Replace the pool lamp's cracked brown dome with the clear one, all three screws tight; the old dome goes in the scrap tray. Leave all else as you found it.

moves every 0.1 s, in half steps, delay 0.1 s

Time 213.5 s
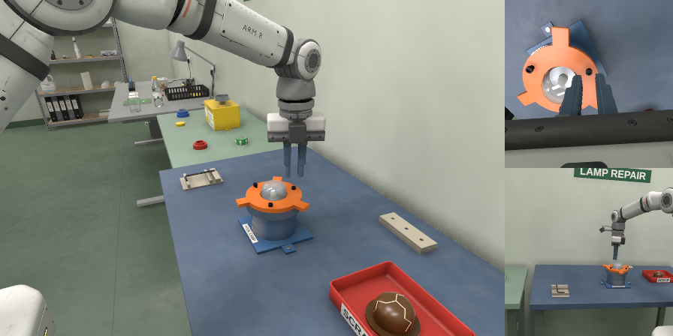C525 R519571394500600500598500519016e449486337

R484492502502376499500
R480496503500376500500
R477498503500376500500
R475500504500376500500
R475500504500378500500
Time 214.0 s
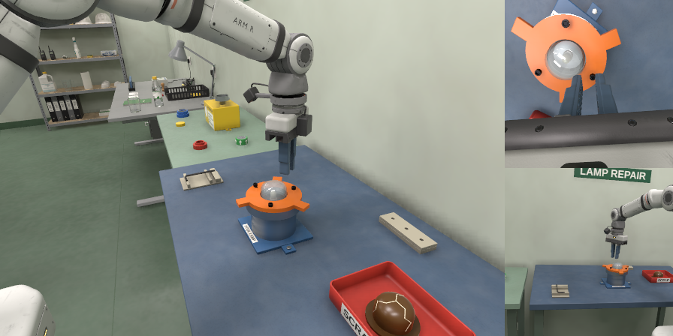C525 R515569395500600500529500596016e446483337

R478500504500378500500
R478498504503376500500
R477500503501376502500
R475500504500376500500
R475500504500376500500
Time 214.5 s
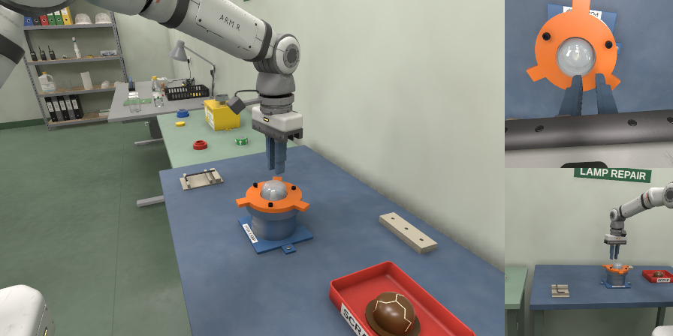C525 R509569396500600500430500572016e443480336

R475500504502376499500
R478498504503376500500
R477500506500378500500
R478500504500378500500
R477500503500376500500
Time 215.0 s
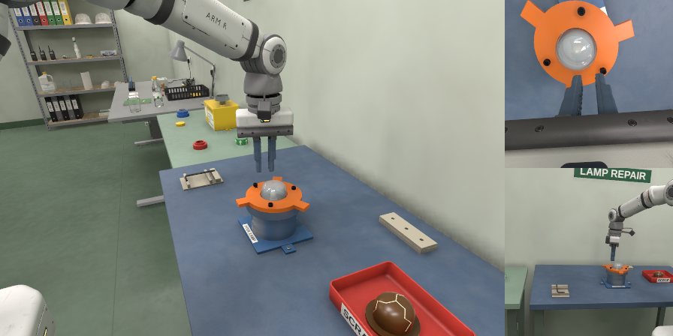C525 R503569397500600500404500473016e439478336

R478502502501376502500
R482506504502376499500
R490512503502376499500
R494518502500376500500
R497522500501378502500
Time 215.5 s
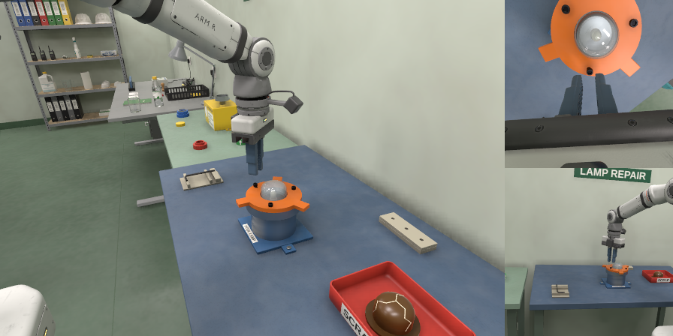C525 R499571398500600500479500402016e438478336

R500526500501382502500
R500526497502412499500
R500530500500446500500
R500520500500476500500
hold
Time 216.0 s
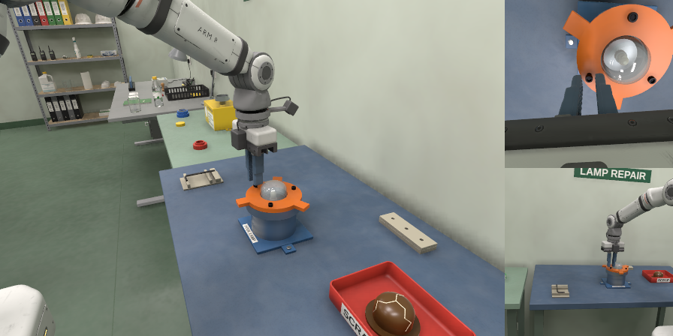C525 R499578398500600500552500415016e439479338

hold
hold
hold
R500500500500500500484
R499500498
hold
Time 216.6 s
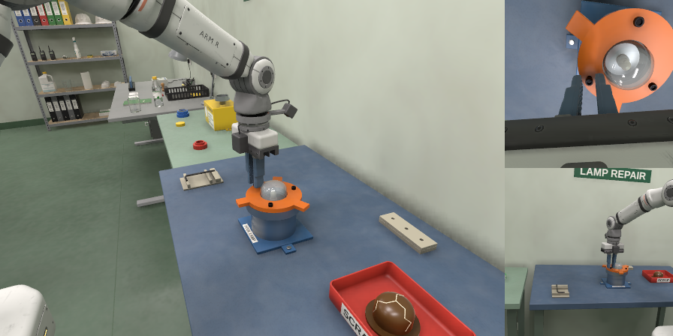C525 R499578398500600500553500415011e439479338

hold
hold
hold
R499500498500526500500
R499500498500574500500
R499500498500612500500
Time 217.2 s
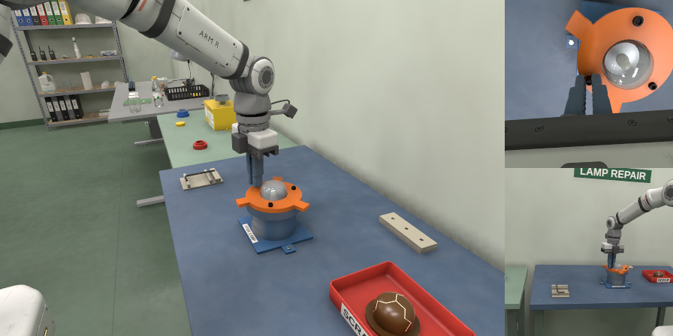C525 R499578398500600500543500410008e439479338

R499500498498628501500
R498500501498630501500
R498500501498630501500
R498500501497628500500
R498500501497628500500
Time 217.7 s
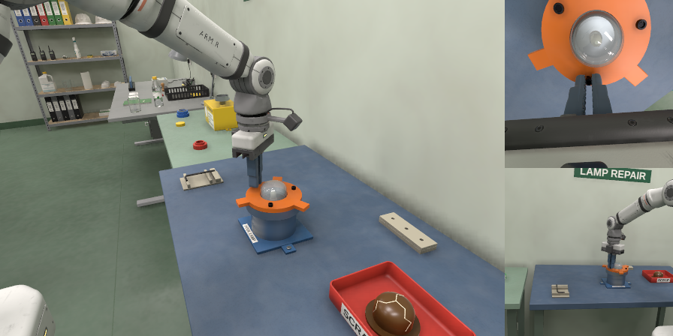C525 R499578398500600500439500421008e439479338

R498500501500628500500
R498500501500630500500
R498500501500630500500
R498500501498628501500
R500500500500628500500
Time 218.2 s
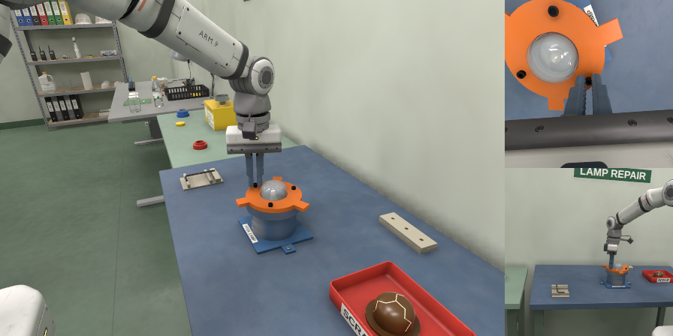C525 R499578398500600500402500521008e439479338

R500500500500628500500
R500500500500630500500
R500500500498630501500
R500500500498630501500
R500500500498628501500
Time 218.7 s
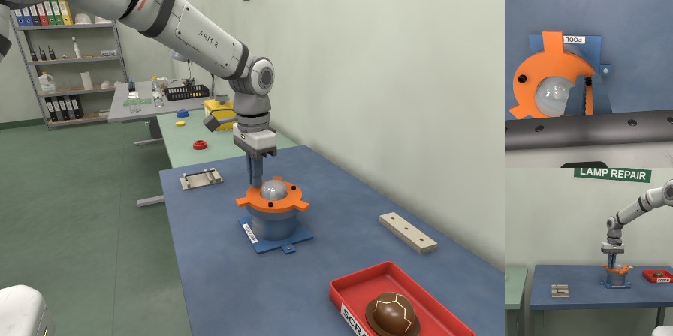C525 R499578398500600500476500597008e439479338

R500500500499628498500
R500500500499628498500
R500500500500630500500
R500500500498630501500
R500500500498628501500
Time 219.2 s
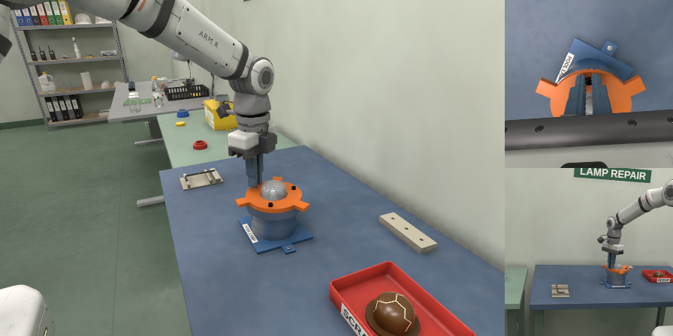C525 R499578398500600501577500564008e439479338

R500500500498628501500
R500500500499630498500
R500500500499630498500
R500500500500602500500
R499500498500554500500
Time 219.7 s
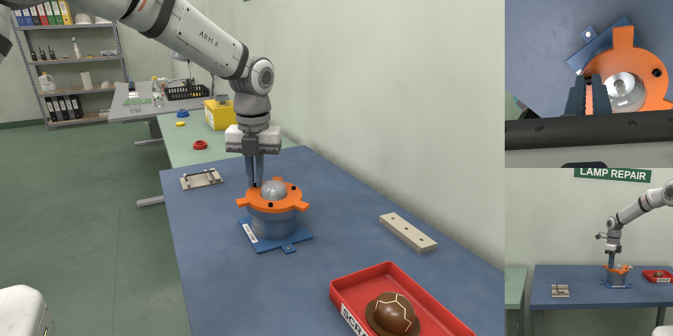C525 R499578398500600500591500459008e439479338

hold
hold
hold
R499500498498500501510
R499500498498500501507
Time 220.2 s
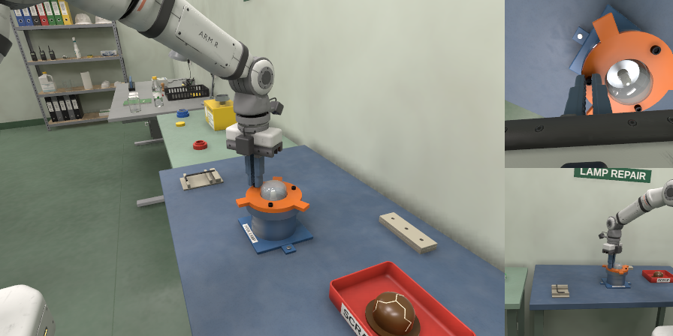C525 R499578398500600500585500447008e439479338

hold
R500500500
R500500500500472500500
R500500500503426500500
R500500500503388500500
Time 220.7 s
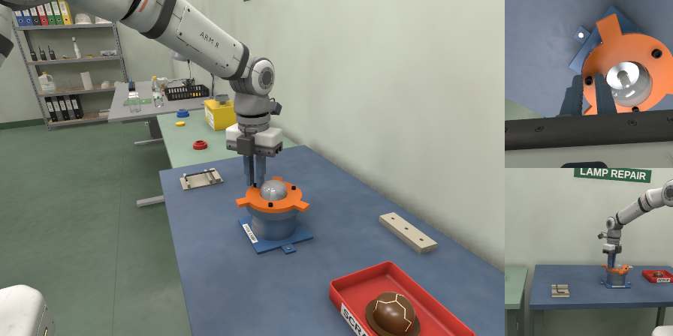C525 R499579398500600500594500466015e439479338

R500498500502374499500
R500500500500370500500
R498500501500370500500
R500500500501372502500
R500498500503372500500
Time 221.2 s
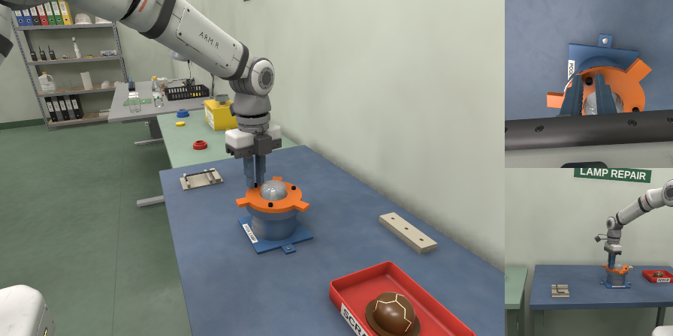C525 R499579398500600500572500570015e439479338

R500498500502370499500
R500500500502370499500
R500500500500372500500
R500500500500372500500
R500500500500370500500
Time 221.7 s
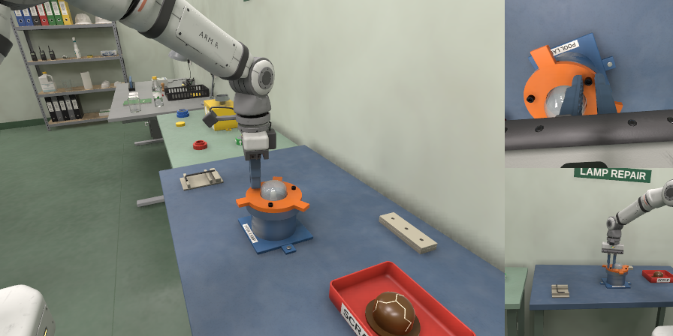C525 R499579398500600500469500595015e439479338

R499500498500370500500
R499500498501372502500
R500498500501372502500
R500500500502372499500
R500500500502370499500
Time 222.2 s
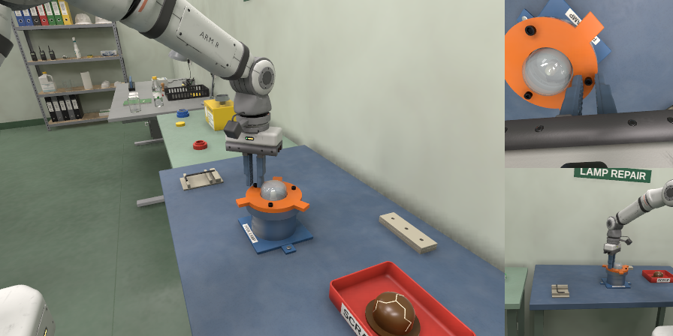C525 R499579398500600500401500513015e439479338

R499498498502370499500
R500498500500372500500
R500500500500372500500
R500500500500372500500
R500500500503370500500
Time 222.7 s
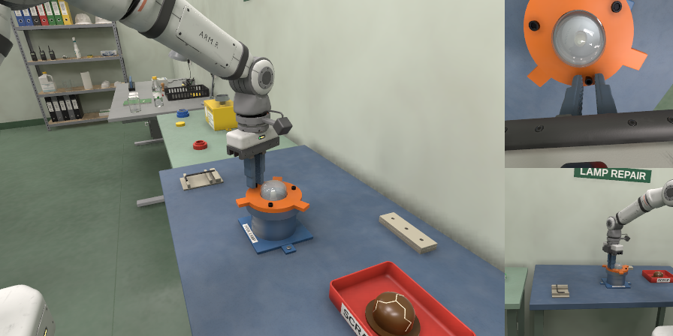C525 R499579398500600500445500417015e439479338

R500500500503370500500
R500500500500372500500
R500500500500372500500
R500500500500398500500
R500498500503444500500
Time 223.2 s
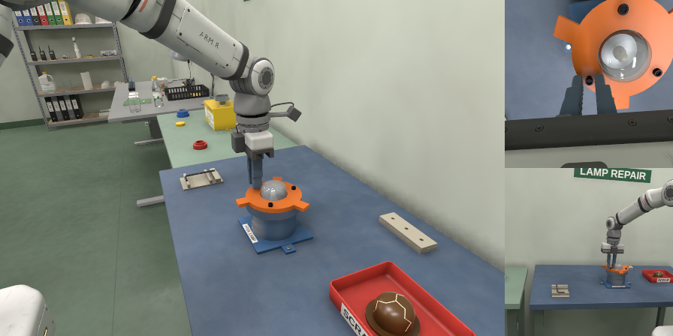C525 R499579398500600500546500411015e439479338

hold
hold
hold
R500500500499502498485
R499500498
R499500498500500500500
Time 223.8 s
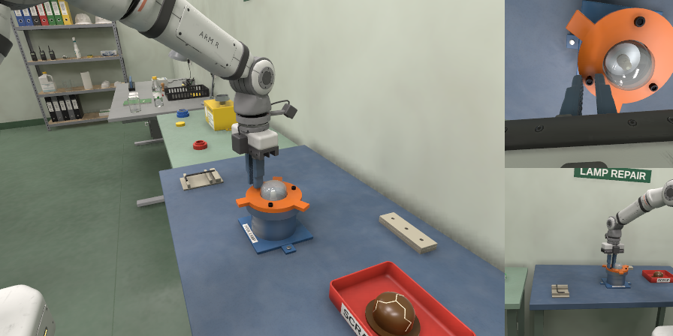C525 R499578398500600500553500415013e439479338

hold
R500500500500508500500
R500500500498550501500
R500500500498596501500
R500500500500622500500
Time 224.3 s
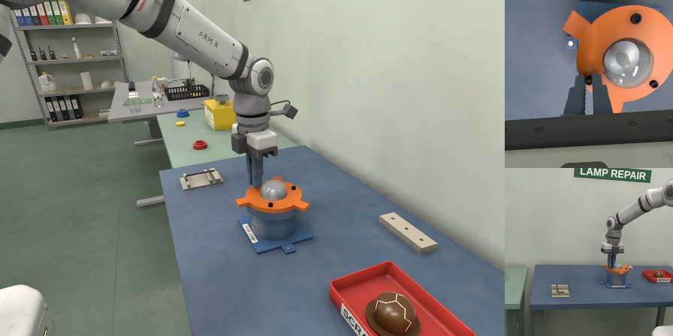C525 R499579398500600500533500406009e439479338

R500500500500628500500
R500500500500628500500
R500500500498628501500
R500500500497630500500
R500500500497630500500
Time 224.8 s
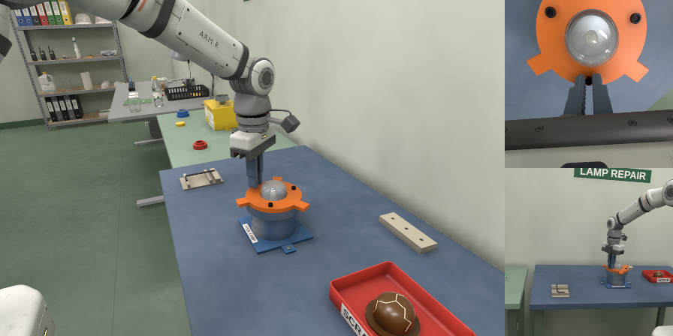C525 R499579398500600501431500428009e439479338

R500500500498628501500
R500500500500628500500
R500500500500630500500
R500500500498630501500
R500500500498628501500
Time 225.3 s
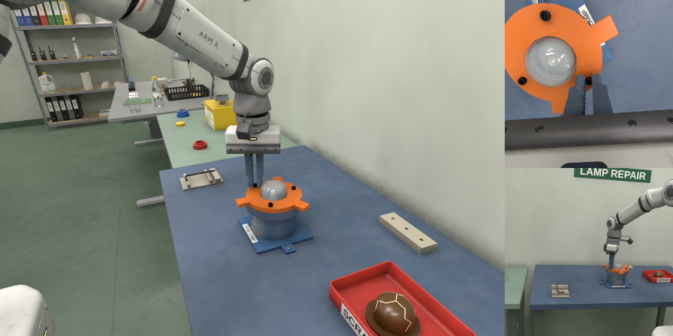C525 R499579398500600500405500532009e439479338

R500500500498628501500
R500500500500630500500
R500500500500630500500
R500500500499628498500
R500500500497628500500
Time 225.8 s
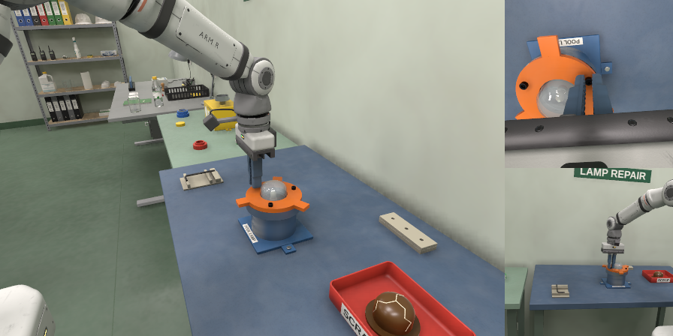C525 R499579398500600501487499599009e439479338

R500500500498630501500
R500500500500630500500
R500500500500628500500
R500500500498628501500
R500500500498630501500
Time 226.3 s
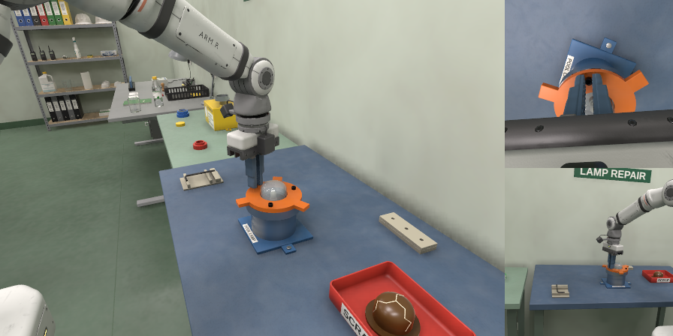C525 R499579398500600501584500555009e439479338

R500500500497630500500
R500500500497628500500
R500500500500620500500
R500500500500580500500
hold
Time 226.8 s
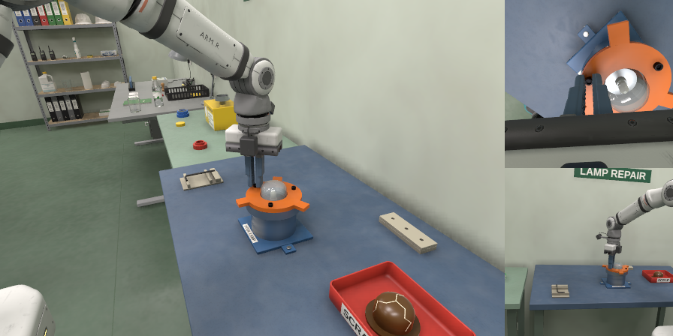C525 R499579398500600500588500452009e439479338

R500500500500506500500
hold
hold
R500500500500500500510
R500500500500500500507
hold
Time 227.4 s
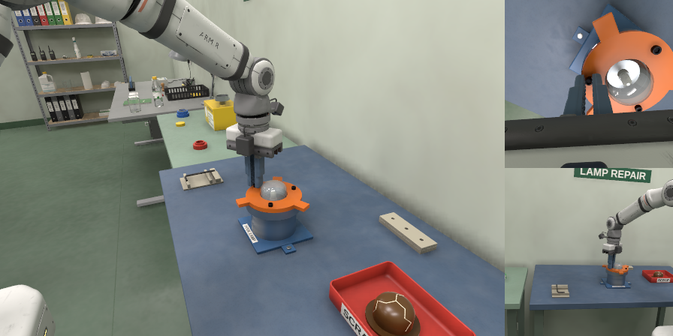C525 R499579398500600500585500447012e439479338

hold
R500500500500472500500
R500500500500424500500
R500500500500388500500
R499498498503374500500
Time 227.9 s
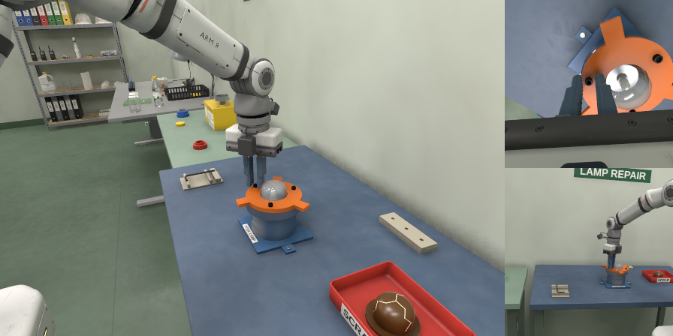C525 R499579398500600500597500477016e439479338

R499498498503372500500
R500498500503370500500
R500500500500370500500
R500500500500372500500
R500500500500372500500
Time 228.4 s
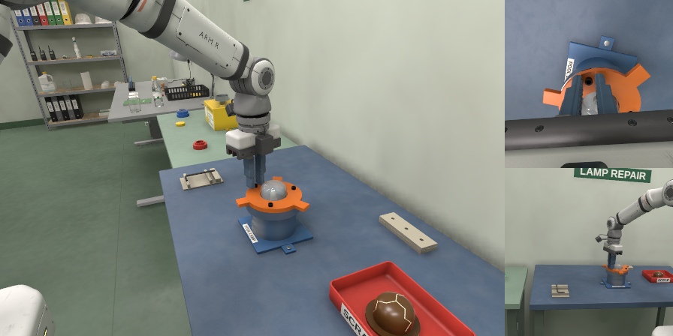C525 R499579398500600500563500577016e439479338

R500500500502372499500
R500500500502370499500
R499500498501370502500
R500500500500370500500
R500500500500372500500
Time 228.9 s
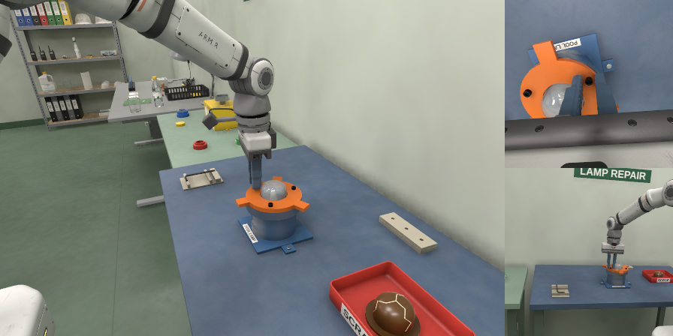C525 R499579398500600500458500591016e439479338

R498498501500372500500
R500498500501372502500
R500500500501370502500
R500500500502370499500
R499500498502372499500
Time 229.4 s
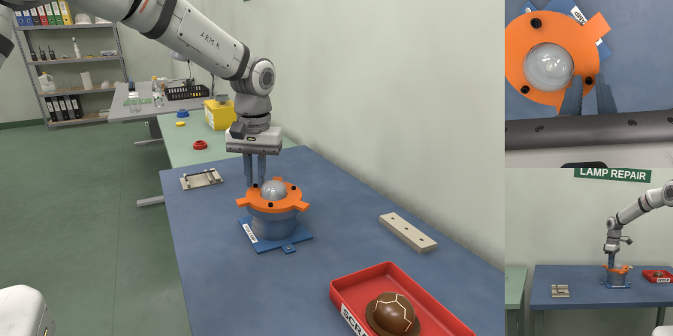C525 R499579398499600500400499502016e439479338

R499500498502372499500
R500500500500372500500
R500500500500370500500
R500500500501370502500
R500500500503372500500
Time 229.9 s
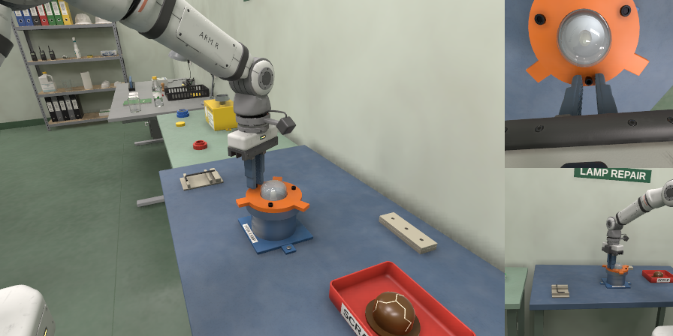C525 R499579398500600500455500411016e439479338

R500498500503372500500
R500498500502370499500
R500498500500398500500
R500500500500446500500
hold
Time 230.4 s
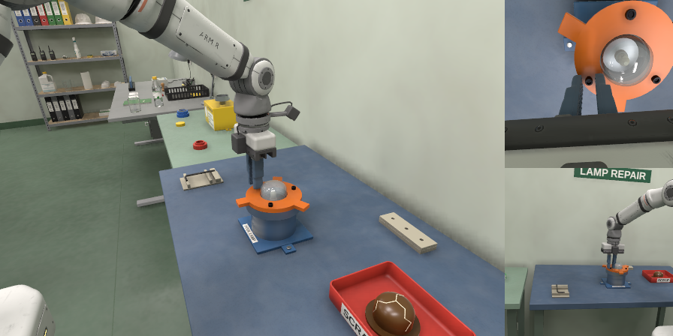C525 R499579398500600500551500414016e439479338

hold
R500500500500500500500
hold
R500500500500500500485
hold
hold
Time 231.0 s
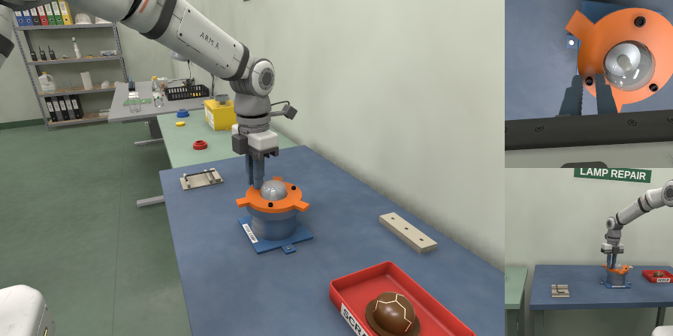C525 R499579398500600500553500415010e439479338

hold
hold
hold
R499500498500508500500
R499500498500550500500
R499500498500596500500
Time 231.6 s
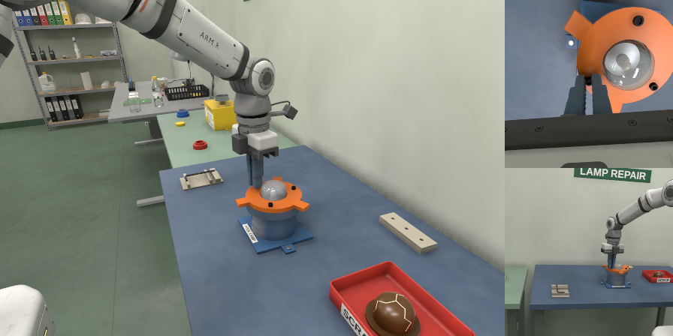C525 R499579398500600500542500409008e439479338

R500500500500622500500
R498500501498628501500
R498500501497630500500
R498500501497630500500
R498500501500628500500
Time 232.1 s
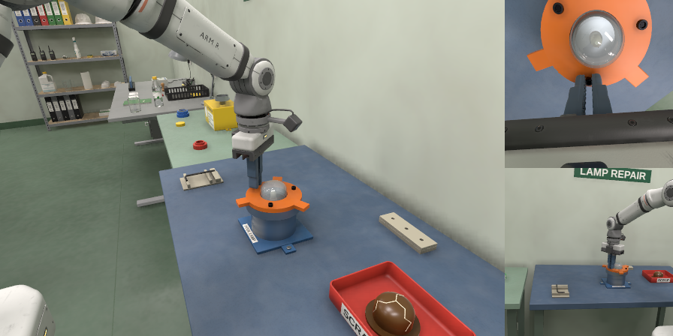C525 R499579398500600500439500421008e439479338

R498500501500628500500
R498500501500628500500
R498500501498630501500
R498500501498630501500
R498500501498628501500
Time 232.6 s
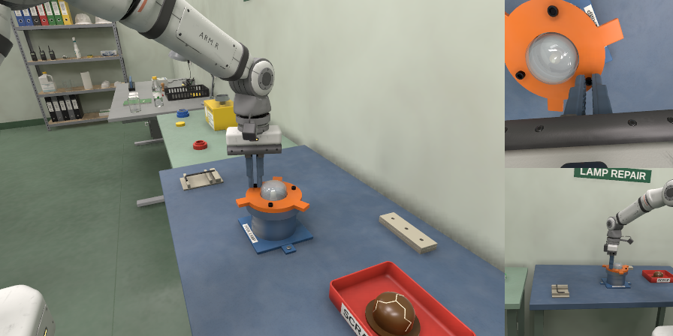C525 R499579398500600500402500521008e439479338

R500500500500628500500
R500500500500630500500
R500500500500630500500
R500500500498628501500
R500500500498628501500
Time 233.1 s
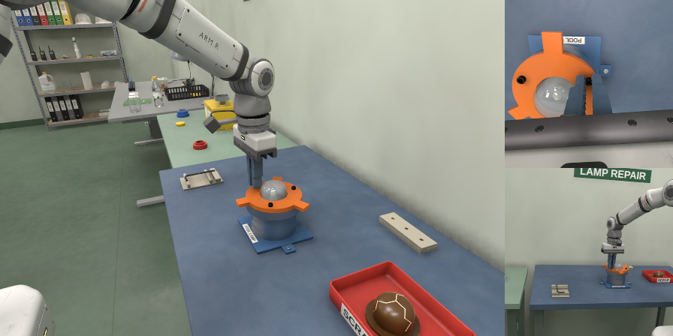C525 R499579398500600501476499597008e439479338

R500500500497628500500
R500500500499630498500
R500500500499630498500
R500500500500630500500
R500500500498628501500
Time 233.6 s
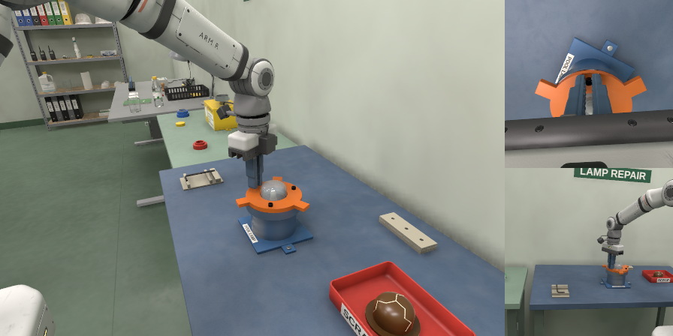C525 R499579398500600500577500564008e439479338

R500500500498628501500
R500500500498628501500
R500500500499630498500
R500500500499622498500
R499500498500580500500
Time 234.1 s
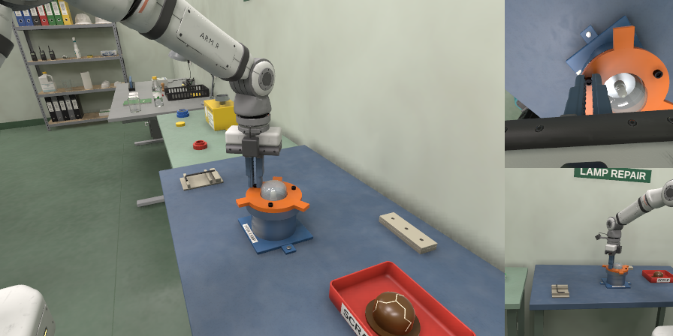C525 R499579398500600500591500460008e439479338

hold
hold
hold
R499500498498500501510
R499500498500500500507
hold
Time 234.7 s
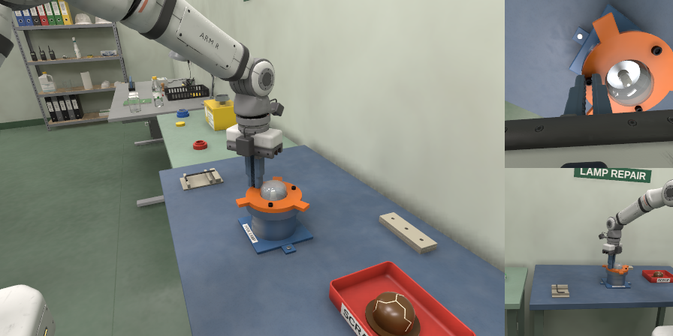C525 R499579398500600500585500447011e439479338

hold
R501500502500472500500
R501498502500426500500
R500498500500388500500
R499500498500374500500
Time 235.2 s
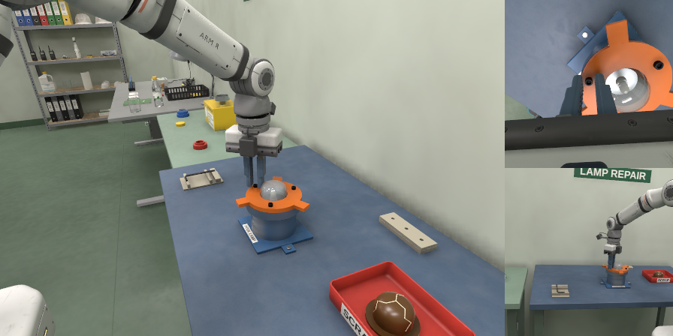C525 R499579398500600500599500487015e439479338

R500500500500370500500
R500500500501370502500
R500500500501370502500
R500500500503372500500
R500498500502372499500
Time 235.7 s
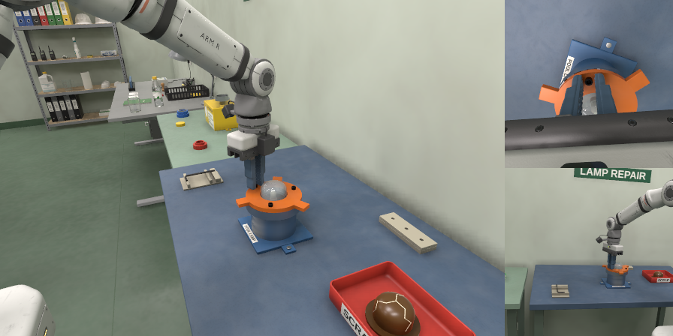C525 R499579398500600500554500584015e439479338

R500498500502372499500
R500500500500370500500
R500500500500370500500
R500500500500372500500
R497498500501372502500
